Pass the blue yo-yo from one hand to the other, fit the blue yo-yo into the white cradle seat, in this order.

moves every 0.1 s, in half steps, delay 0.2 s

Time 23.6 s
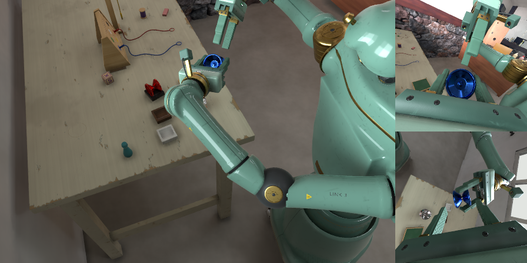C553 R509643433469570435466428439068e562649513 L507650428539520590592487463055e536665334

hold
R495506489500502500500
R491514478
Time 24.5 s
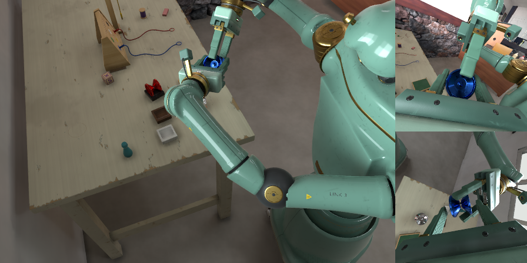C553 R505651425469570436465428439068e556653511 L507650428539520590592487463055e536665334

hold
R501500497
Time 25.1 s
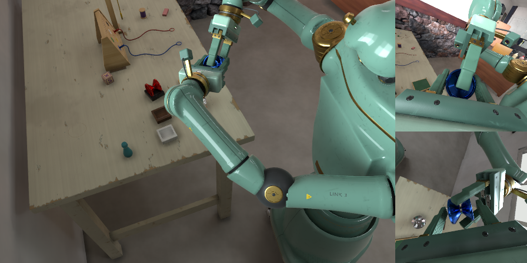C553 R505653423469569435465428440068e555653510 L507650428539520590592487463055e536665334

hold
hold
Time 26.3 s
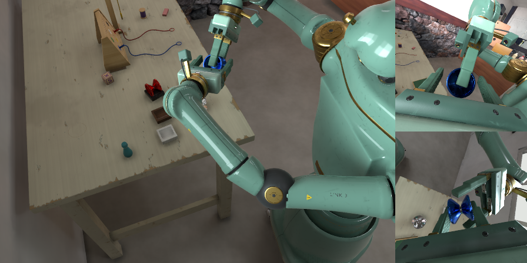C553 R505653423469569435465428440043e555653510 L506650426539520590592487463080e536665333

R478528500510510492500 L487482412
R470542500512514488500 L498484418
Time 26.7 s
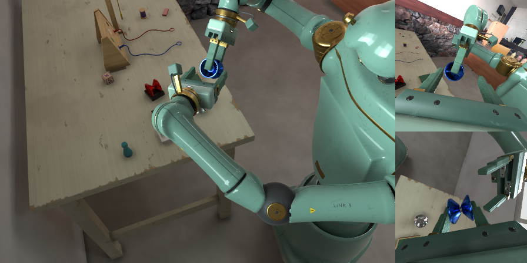C553 R500658423469574441458433438043e549655507 L501646407539520590592487463080e535664319

R451566501520520481500 L509494466
R450568499523522482500 L506496482
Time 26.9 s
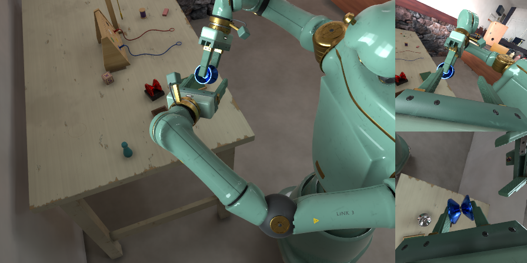C553 R496665422470580447450440437043e545657504 L501645400538520590592487463080e535665315

R450568499523522482500 L504498494
R448568500521522483500
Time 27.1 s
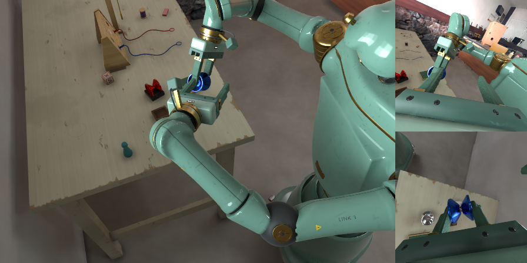C553 R491671423473584454443447437043e542658502 L502644398539520590592487463080e535665313

R450568499521520483500
R450568499521520483500
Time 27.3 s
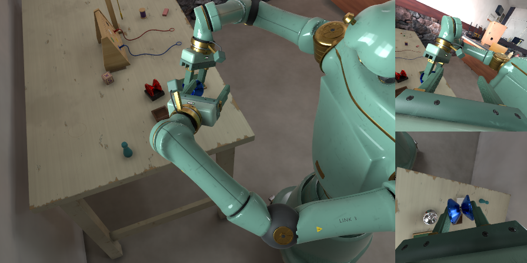C553 R486679423476590463435457438043e537659497 L502644397539520590592487463080e535665313

R451566501521522483500
R451566501523522482500
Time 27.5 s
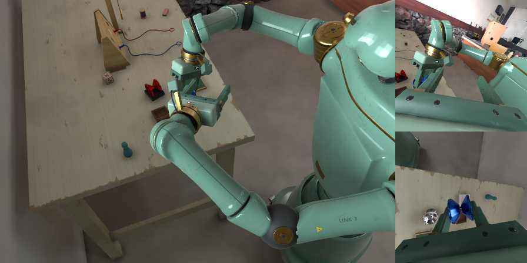C553 R480687422480594472427467440043e532660492 L502644397539520590592487463080e535665313

R450564499521520483500
R454560498519518483500
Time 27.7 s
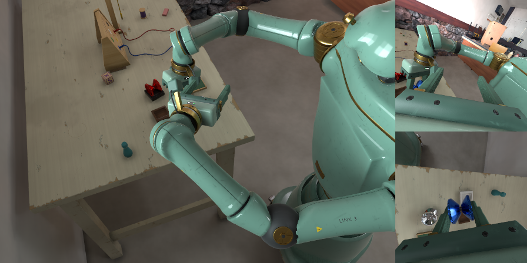C553 R474695423486597481420477444043e527661486 L502644397539520590592487463080e535665313

R461552499518516486500e474514437
R472538501513514490500
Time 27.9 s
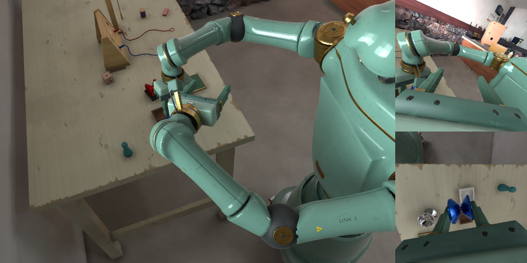C553 R469702423492599490415488449043e523662479 L502644397539520590592487463080e535665313

R483524501508510494500
R491512499
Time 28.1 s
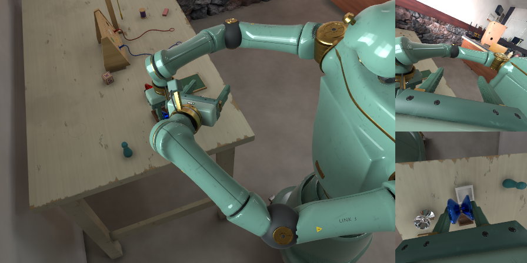C553 R464708423498600497411497454043e519663471 L502644397539520590592487463080e535665313

R497504499502500499500
hold
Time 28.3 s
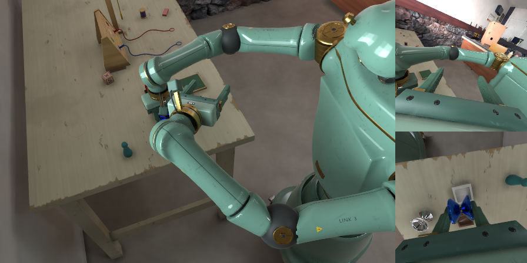C553 R462711423501600501409501458043e518664467 L502644397539520590592487463080e536665313

hold
hold
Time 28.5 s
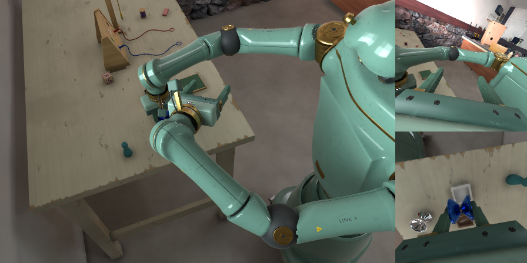C553 R461712423501600501409502458043e517664466 L502644397539520590592487463080e536665313

R502500499
R501504497
R500506496
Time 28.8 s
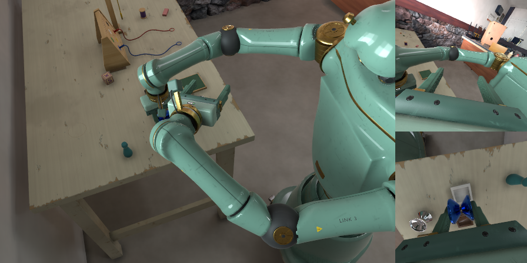C553 R461712422501600501409502458043e517664466 L502644397539520590592487463080e536665313

R500506496
R503508497
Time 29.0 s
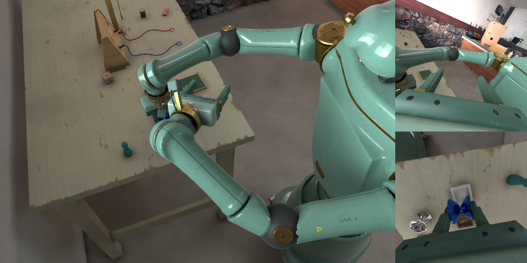C553 R461713422501600502409502458043e517664466 L502644397539520590592487463080e536665313

R503508497
R500506496499500503500
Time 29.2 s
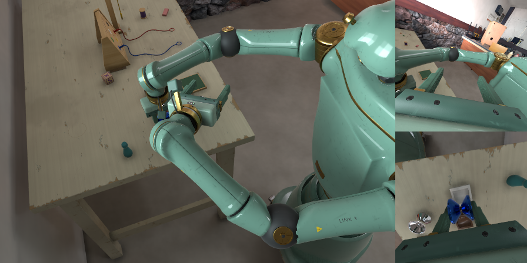C553 R461714422501600502409502458043e517665465 L502644397539520590592487463080e536665313

R500506496
R503508497
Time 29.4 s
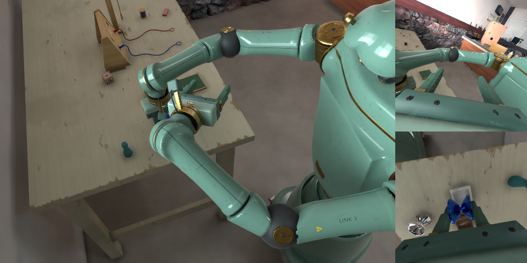C553 R461715421501600501409502458043e517665465 L502644397539520590592487463080e536665313

R503508497
R501508497
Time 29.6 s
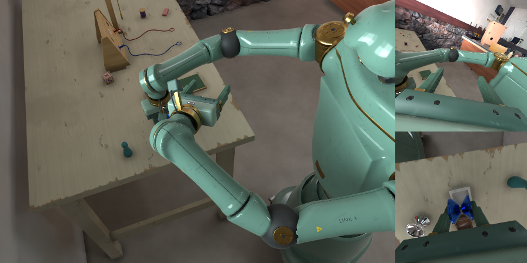C553 R461716421500600501409501458043e518666465 L502644397539520590592487463080e536665313

R500506496
R502506495
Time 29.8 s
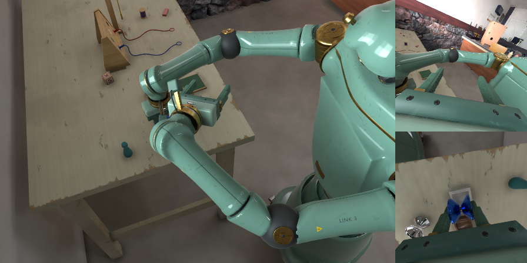C553 R462717421500600501409501458043e518667465 L502644397539520590592487463080e536665313

R503506497
R501508497
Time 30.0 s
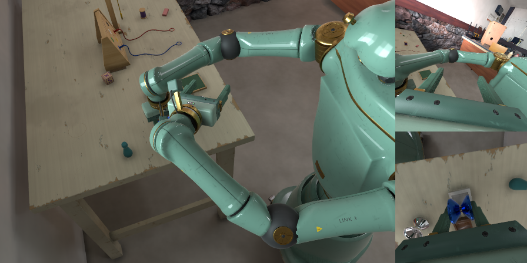C553 R461718420500600501409501458043e518667465 L502644397539520590592487463080e536665313

R500510500
R501510502
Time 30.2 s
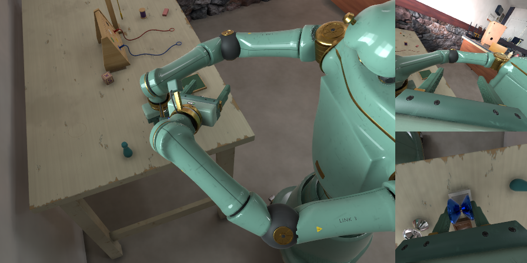C553 R462719420500600501409501458043e518668465 L502644397539520590592487463080e536665313

R503508501
R502508499
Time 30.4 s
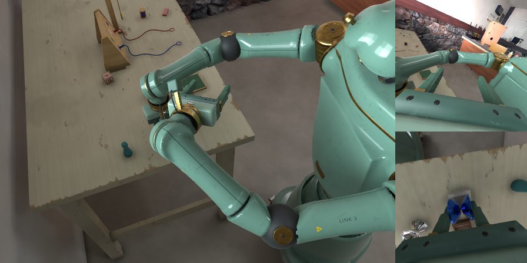C553 R461720420500600501409501458043e518668464 L502644397539520590592487463080e536665313

R502510499
R500510500
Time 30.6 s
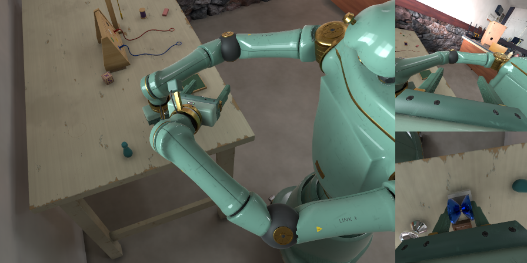C553 R462721420500600501409501458043e518669464 L502644397539520590592487463080e536665313

R500508500
R502508499
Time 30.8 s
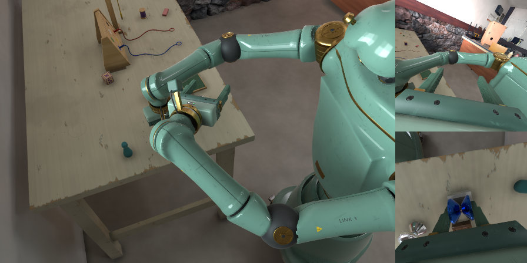C553 R461723420500600501409501458043e518670464 L502644397539520590592487463080e536665313

R502498499
hold
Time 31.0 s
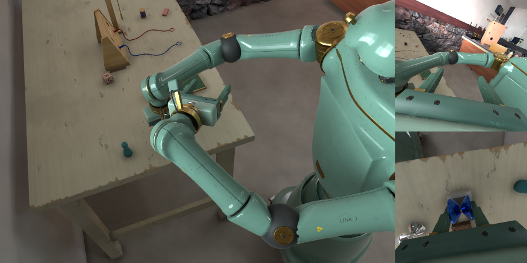C553 R461723420500600501409500458043e518670464 L502644397539520590592487463080e536665313

hold
hold
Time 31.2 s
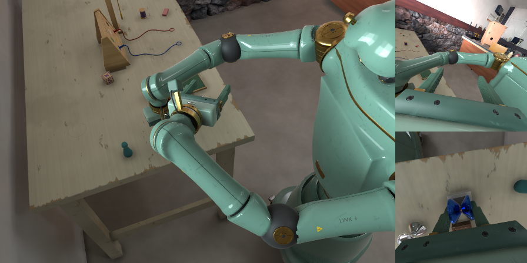C553 R461723420500600501409501458043e518670464 L502644397539520590592487463080e536665313

hold
hold
R501498502500500500523
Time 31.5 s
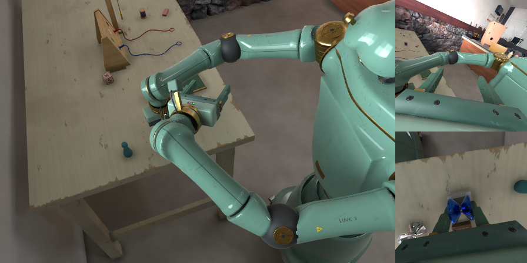C553 R462723420500600501409501458043e518670464 L502644397539520590592487463080e536665313

hold
hold
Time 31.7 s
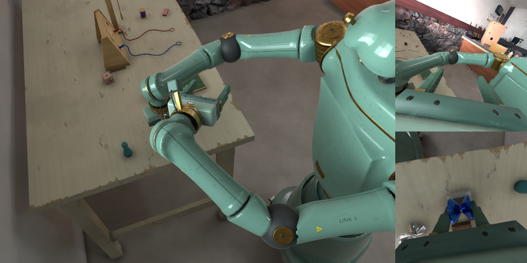C553 R462723420500600501409501458044e518670464 L502644397539520590592487463080e536665313

hold
R502490499500500500503
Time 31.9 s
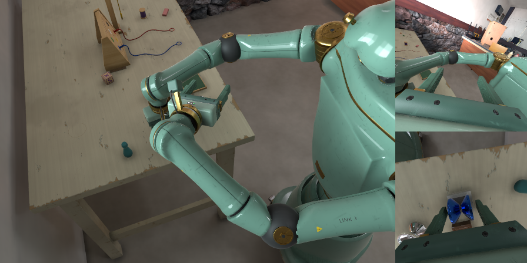C553 R462723420500600501409501458066e518670464 L502644397539520590592487463080e536665313

R502476499
R502450499500500500504
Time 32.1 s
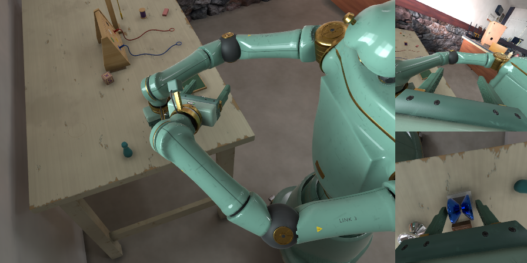C553 R462722420500600501409501458070e518670464 L502644397539520590592487463080e536665313

R502422499
R502406499500500500503
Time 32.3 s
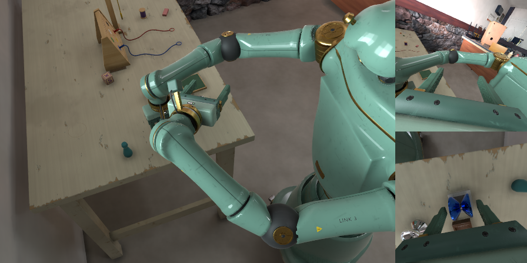C553 R462719420500600501409501458074e518668464 L502644397539520590592487463080e536665313

R502410499
R500428500500500500504
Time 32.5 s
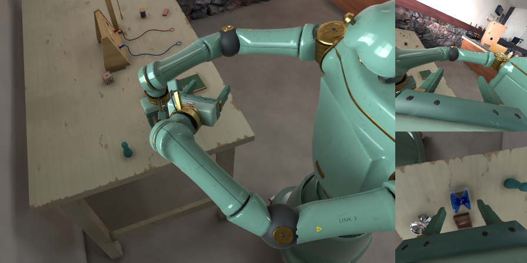C553 R462709420500600501409501458076e517664465 L502644397539520590592487463080e535665313

R500452500
R502474499
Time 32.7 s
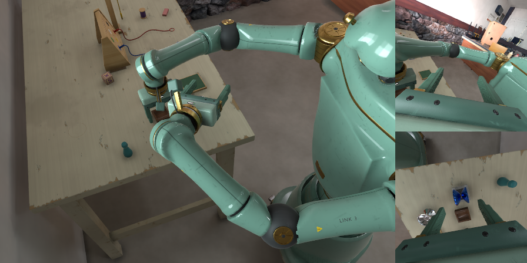C553 R462700420500600501409500458081e516658465 L502644397539520590592487463080e536665313

hold
hold
